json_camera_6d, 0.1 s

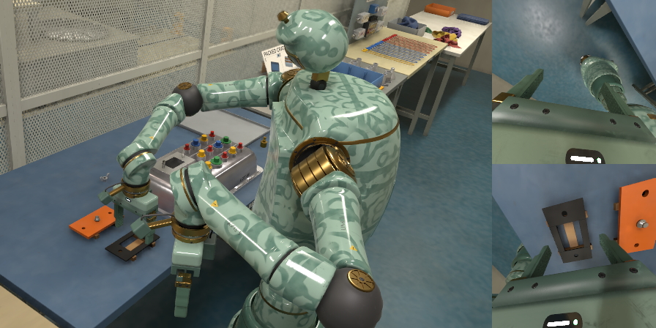R -289 171 1247, -14 87 48, -84 -36 40, 92. L -111 220 877, -15 86 48, -1 -49 87, 110. Base. Camera 839, 15 -86 -48
{"right": {"position": [-0.289, 0.171, 1.247], "rotation": [-0.521, 0.348, -0.779, -0.841, -0.361, 0.402], "gripper": 0.092}, "left": {"position": [-0.111, 0.220, 0.877], "rotation": [-0.989, -0.123, -0.078, -0.008, -0.487, 0.873], "gripper": 0.110}, "base": [0.000, 0.000, 0.000]}

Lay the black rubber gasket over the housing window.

{"right": {"position": [-0.290, 0.187, 1.249], "rotation": [-0.518, 0.353, -0.779, -0.843, -0.362, 0.397], "gripper": 0.092}, "left": {"position": [-0.111, 0.220, 0.876], "rotation": [-0.989, -0.123, -0.078, -0.008, -0.487, 0.873], "gripper": 0.110}, "base": [0.000, 0.000, 0.000]}
